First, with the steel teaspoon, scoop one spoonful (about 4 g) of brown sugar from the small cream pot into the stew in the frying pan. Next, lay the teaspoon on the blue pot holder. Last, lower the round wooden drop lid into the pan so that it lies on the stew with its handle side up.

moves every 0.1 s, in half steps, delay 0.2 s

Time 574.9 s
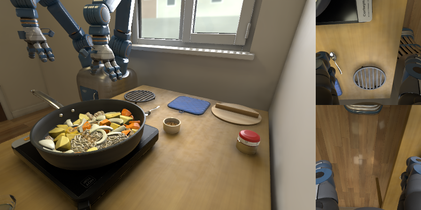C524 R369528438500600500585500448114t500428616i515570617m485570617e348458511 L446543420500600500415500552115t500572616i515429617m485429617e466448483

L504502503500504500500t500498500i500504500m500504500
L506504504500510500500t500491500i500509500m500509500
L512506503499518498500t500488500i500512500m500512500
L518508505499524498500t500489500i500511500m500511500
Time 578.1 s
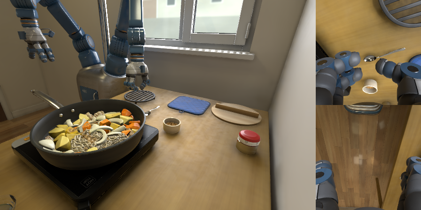C524 R369528438500600500585500448114t500428616i515570617m485570617e348458511 L482561430501599486577508564021t500522608i515479609m485479609e472449487

L523512507498538496500
L526512508499538498500
L526512508499536498500
L523512507498536496500
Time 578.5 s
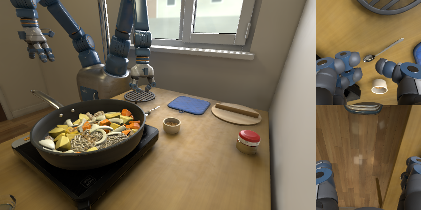C524 R369528438500600500585500448114t500428616i515570617m485570617e348458511 L486563431500599484590507543021t500522608i515479609m485479609e473449486

L523512507498538496500
L523512507498538496500
L523512507498538496500
L525510506498538496500
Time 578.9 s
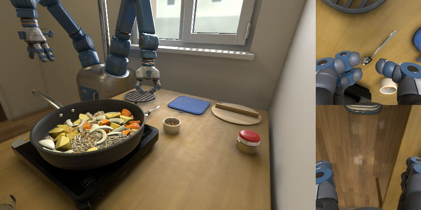C524 R369528438500600500585500448114t500428616i515570617m485570617e348458511 L492566432497599484599505513021t500522608i515479609m485479609e475451483

L526510508499536498500
L524512508499536498500
L523512507498538496500
L523512507496536497500
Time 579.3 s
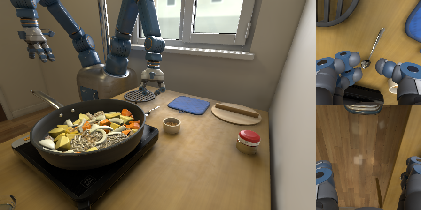C524 R369528438500600500585500448114t500428616i515570617m485570617e348458511 L497569434494599484599503486021t500522608i515479609m485479609e477453481

L522510505496532497500
L518508505499528498500
L513506505499520498500
L508504503499512498500
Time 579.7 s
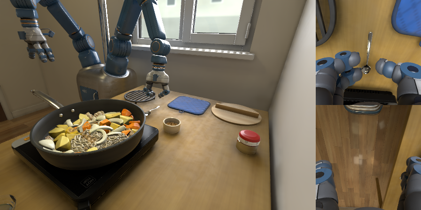C524 R369528438500600500585500448114t500428616i515570617m485570617e348458511 L502571435493598484593501464021t500522608i515479609m485479609e479455480

L504502500500506500500
hold
hold
hold
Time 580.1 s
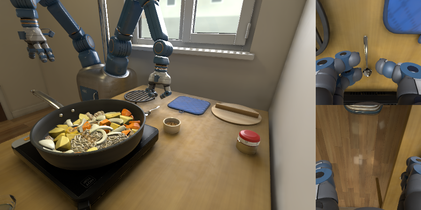C524 R369528438500600500585500448114t500428616i515570617m485570617e348458511 L504572435492598484589500454021t500522608i515479609m485479609e481456479

L496506502499502498500
L495514503
L492526502500504500500
L491534500500504500500
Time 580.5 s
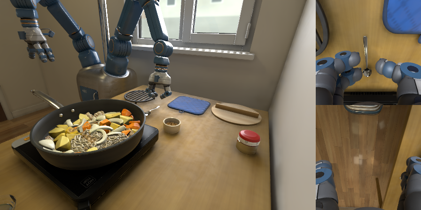C524 R369528438500600500585500448114t500428616i515570617m485570617e348458511 L503573435492598484588500453021t500522608i515479609m485479609e481456479

L493538499502504499500
L495534498
L496524497e518516496
L497514499
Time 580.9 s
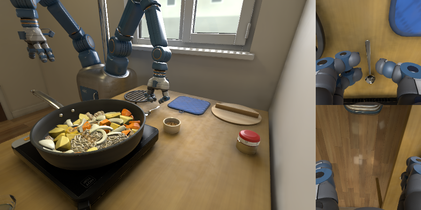C524 R369528438500600500585500448114t500428616i515570617m485570617e348458511 L502581435492599485587500450021t500522608i515479609m485479609e485461475

L500506500
hold
hold
hold
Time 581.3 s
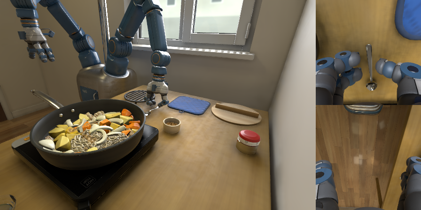C524 R369528438500600500585500448114t500428616i515570617m485570617e348458511 L501584435492599485587500450021t500522608i515479609m485479609e487462475

hold
L500502500
L500504500
L500506500
L500506500
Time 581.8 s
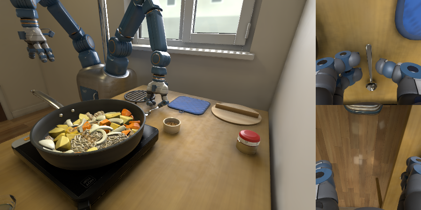C524 R369528438500600500585500448114t500428616i515570617m485570617e348458511 L501584435492599485587500450021t500522608i515479609m485479609e487462475

L500506500
L500506500
L500504500
L500502500
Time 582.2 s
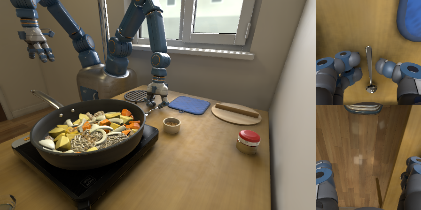C524 R369528438500600500585500448114t500428616i515570617m485570617e348458511 L501585435492599485587500450021t500522608i515479609m485479609e488463474

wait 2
Lt500497500i500503500m500503500
Lt500495500i500505500m500505500
Lt500495500i500505500m500505500
Lt500495500i500505500m500505500
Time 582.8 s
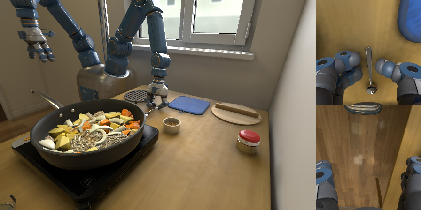C524 R369528438500600500585500448114t500428616i515570617m485570617e348458511 L501586435492599485587500450017t500520608i515481610m485481610e488464474

Lt500495500i500505500m500506500
L500502500t500495500i500506502m500506502
Lt500495500i500506502m500507502
L500500500t500495500i500506502m500507501
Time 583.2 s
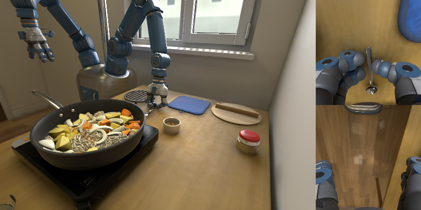C524 R369528438500600500585500448114t500428616i515570617m485570617e348458511 L501586435492599485587500450007t500515608i515486610m485486610e488464474

Lt500495500i500505501m500506499
Lt500499499i500500501m500502500
Lt500497497i500502500m500502498
Lt500495495i500503498m500503497
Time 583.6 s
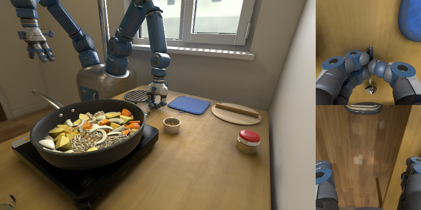C524 R369528438500600500585500448114t500428616i515570617m485570617e348458511 L501585435492599486587500450000t500511609i515492611m485492612e488464474

L503502501i500504498m500504497
hold
Lt500495496
hold
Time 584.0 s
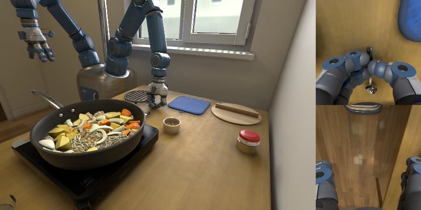C524 R369528438500600500585500448114t500428616i515570617m485570617e348458511 L501585435492599486587500450000t500510608i515492611m485493611e488464474

hold
L500498500
L502494499
L502488499t500495497i500503498
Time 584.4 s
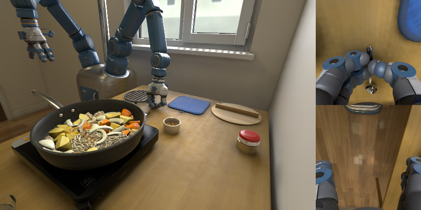C524 R369528438500600500585500448114t500428616i515570617m485570617e348458511 L501585435492599486587500450000t500510608i515492611m485493611e488463474

L502480499499500498500t500496497m500503498e495488513
L505468496505504496500e487484515
L512456492509506491500e478480510
L517442485515508486500e470476506
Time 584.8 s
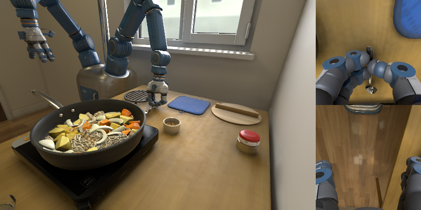C524 R369528438500600500585500448114t500428616i515570617m485570617e348458511 L502581434493599487586499449000t500510608i515492611m485492611e486461476

L522434481520510482500
L524430477524510480500
L526430472525512479500
L528436466524512477500t500495496i500504497m500504497
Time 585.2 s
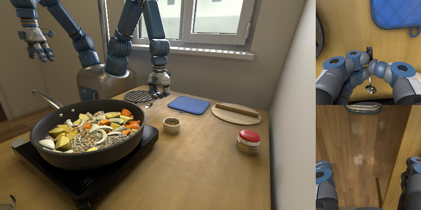C524 R369528438500600500585500448114t500428616i515570617m485570617e348458511 L505569431503600498583496444000t500510608i515492611m485492611e481457477

L531446463524512477500
L534458459524512477500m500505497
L536468454525512479500
L536472451525512479500
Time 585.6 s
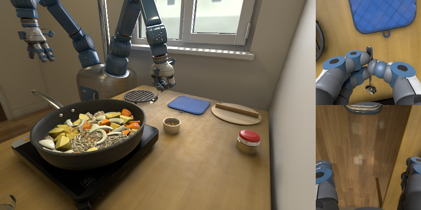C524 R369528438500600500585500448114t500428616i515570617m485570617e348458511 L512556423521597516577494436000t500510608i515492611m485492611e478457474

L536474451524512477500
L536476450524512477500
L532478447524514477500
L532480447524514477500
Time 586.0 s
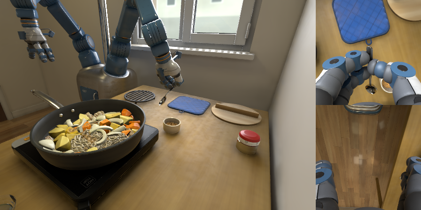C524 R369528438500600500585500448114t500428616i515570617m485570617e348458511 L520550413538587531570495428000t500510608i515492611m485493612e477465463

L530480448523512478500
L525486450523512478500
L518492454524512477500
L507500459524512477500
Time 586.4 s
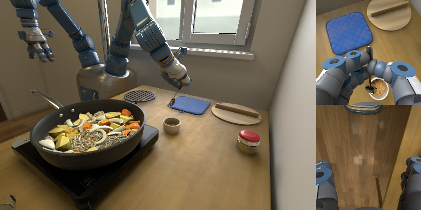C524 R369528438500600500585500448114t500428616i515570617m485570617e348458511 L527545400556571542561498421000t500510608i515492611m485493612e474481447

L499508465524514477500
L491514473522512481500
L488516479518510482500t500495497m500504497
L491514486512508488500t500496497i500503498m500503497
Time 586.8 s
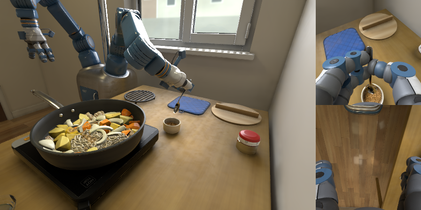C524 R369528438500600500585500448114t500428616i515570617m485570617e348458511 L527547392570553548554504416000t500510608i515492611m485493612e469496438

L494510492507504492500
L496504497505502496500
hold
hold
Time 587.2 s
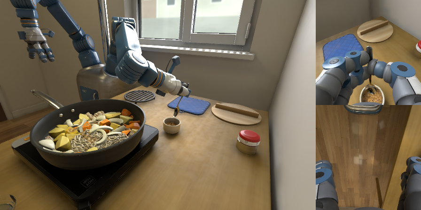C524 R369528438500600500585500448114t500428616i515570617m485570617e348458511 L525549390575545548551506414000t500510608i515492611m485493612e466501435

hold
hold
L502504499t500497498i500502498m500502498
L502512499503500496500
L500520500
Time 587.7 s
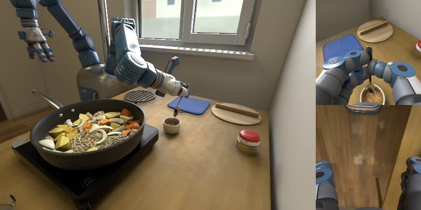C524 R369528438500600500585500448114t500428616i515570617m485570617e348458511 L525549390576544548551507414000t500510608i515492611m485493611e466501435

L500526500503500496500
L500528500
L500530500
L500526500
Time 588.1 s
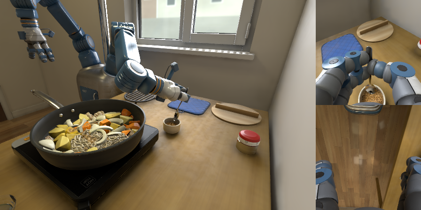C524 R369528438500600500585500448114t500428616i515570617m485570617e348458511 L525554389577541549551507414000t500510608i515492611m485492611e466505434

L501522502
L505518502498500505500
L508514503495500513500
L512512506493500521500
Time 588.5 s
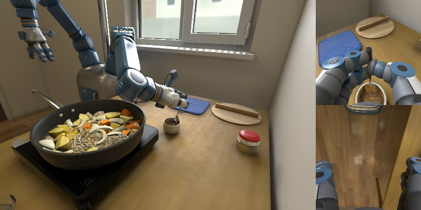C524 R369528438500600500585500448114t500428616i515570617m485570617e348458511 L525560389577542549551507414000t500510608i515492611m485492611e466509433

L515510508491500527500
L517510507490500529500
L516512506488500530500
L513514505488500530500
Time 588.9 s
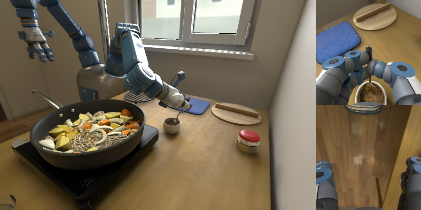C524 R369528438500600500585500448114t500428616i515570617m485570617e348458511 L529563391567559546549511414000t500510608i515492611m485492611e472505436

L511516504490500529500
L508516503489500528500
L508518503487500528500
L506518504488500530500
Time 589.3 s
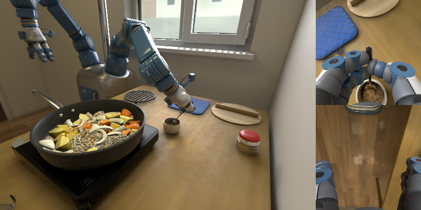C524 R369528438500600500585500448114t500428616i515570617m485570617e348458511 L531566391552575540546514413000t500510608i515492611m485492611e478502439

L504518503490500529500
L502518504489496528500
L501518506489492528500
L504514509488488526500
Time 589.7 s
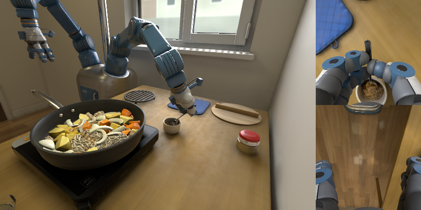C524 R369528438500600500585500448114t500428616i515570617m485570617e348458511 L532570392534588533544517412000t500509607i515492611m485492611e485502443

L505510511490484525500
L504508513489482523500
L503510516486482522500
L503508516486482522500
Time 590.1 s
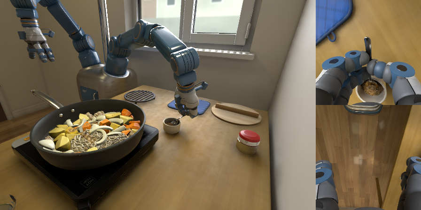C524 R369529438500600500585500448114t500428616i515570617m485570617e348458511 L533573394513595528550518415000t500509607i515492611m485492611e491504446

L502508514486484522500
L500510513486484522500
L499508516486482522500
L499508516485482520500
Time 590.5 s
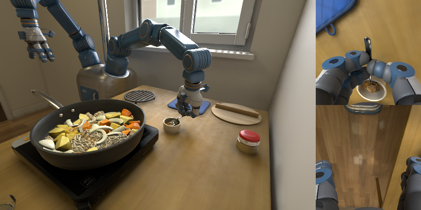C524 R369528438500600500585500448114t500428616i515570617m485570617e348458511 L533575397497598520557518420000t500509607i515492611m485492611e496503450

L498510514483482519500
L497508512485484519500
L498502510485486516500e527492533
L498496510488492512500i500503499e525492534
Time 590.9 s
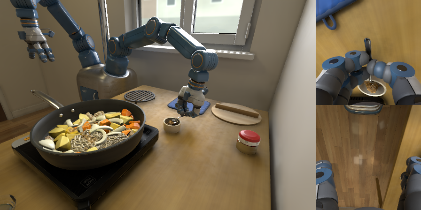C524 R369528438500600500585500448114t500428616i515570617m485570617e348458511 L533577400478597506565519426000t500509607i515492611m485492611e503500458

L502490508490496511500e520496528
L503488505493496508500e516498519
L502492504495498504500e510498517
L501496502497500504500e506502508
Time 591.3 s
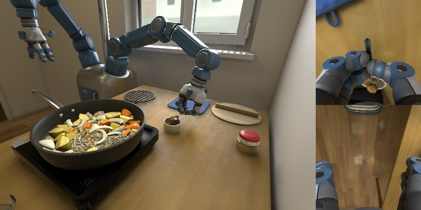C524 R369528438500600500585500448114t500428616i515570617m485570617e348458511 L533576402471596497567519428000t500509607i515492612m485492611e507499463

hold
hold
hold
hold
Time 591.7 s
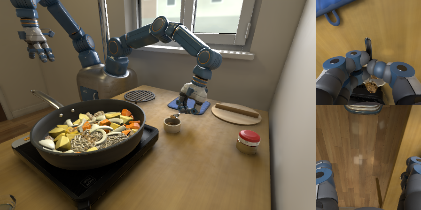C524 R369528438500600500585500448114t500428616i515570617m485570617e348458511 L533575402469595496567519428000t500509608i515492612m485492611e509499465

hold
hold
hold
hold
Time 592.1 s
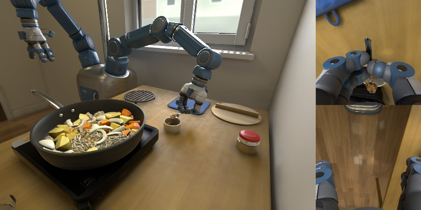C524 R369528438500600500585500448114t500428616i515570617m485570617e348458511 L533575402469595496567519428000t500509608i515492612m485492611e509499465

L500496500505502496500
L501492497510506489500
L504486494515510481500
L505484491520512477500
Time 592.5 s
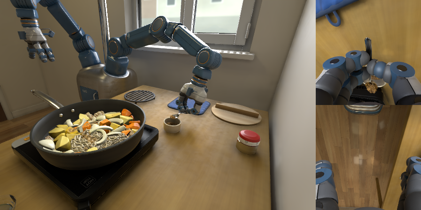C524 R369528438500600500585500448114t500428616i515570617m485570617e348458511 L533575402472596500566519427000t500509608i515492612m485492611e507499463

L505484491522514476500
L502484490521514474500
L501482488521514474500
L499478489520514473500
